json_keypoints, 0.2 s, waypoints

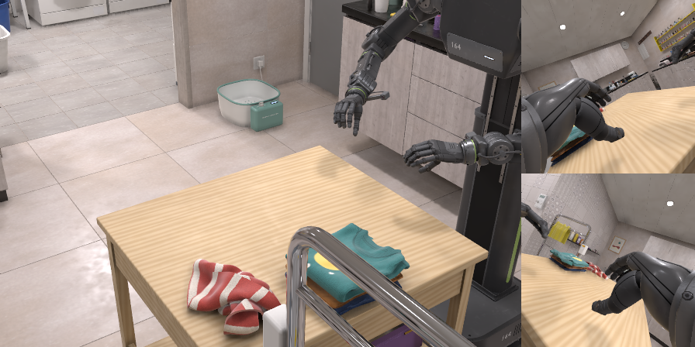R 444 -119 950, 48 53 -70, 70 25 67, 51, tips 12 7 105, 18 71 105, 3 71 105, -10 72 103, -24 74 92. L 444 128 950, 51 -51 -69, -70 21 -68, 51, tips 12 -7 104, 18 -71 105, 3 -71 105, -11 -72 102, -24 -73 92. Base. Camera 1583 1141 1776, -48 -72 -50, -83 55 -1
{"right": {"points": [386.5, -183.2, 1033.3, 419.3, -128.2, 925.7, 469.1, -110.3, 973.8], "thumb": [12.3, 7.4, 104.7], "index": [17.9, 71.5, 105.3], "middle": [2.9, 71.4, 105.0], "ring": [-10.5, 71.7, 102.5], "little": [-23.6, 74.1, 92.0]}, "left": {"points": [382.9, 189.3, 1032.6, 418.7, 135.3, 925.5, 469.0, 120.0, 973.8], "thumb": [12.2, -7.2, 104.2], "index": [18.0, -71.0, 105.0], "middle": [3.0, -71.5, 105.2], "ring": [-11.0, -71.9, 102.0], "little": [-23.6, -73.3, 91.8]}, "base": [0.0, 0.0, 0.000]}

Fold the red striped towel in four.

{"right": {"points": [385.5, -185.0, 1032.7, 419.2, -129.7, 925.6, 468.2, -112.0, 973.6], "thumb": [12.4, 8.0, 104.7], "index": [17.2, 71.4, 105.3], "middle": [2.9, 71.6, 105.0], "ring": [-10.4, 71.9, 102.5], "little": [-23.5, 74.1, 92.0]}, "left": {"points": [382.3, 187.4, 1033.4, 418.5, 133.7, 926.4, 468.2, 118.3, 974.3], "thumb": [12.2, -7.0, 104.2], "index": [18.0, -71.2, 105.0], "middle": [3.0, -71.7, 105.2], "ring": [-11.0, -72.1, 102.0], "little": [-23.5, -73.2, 91.8]}, "base": [1.4, -31.9, 0.047]}
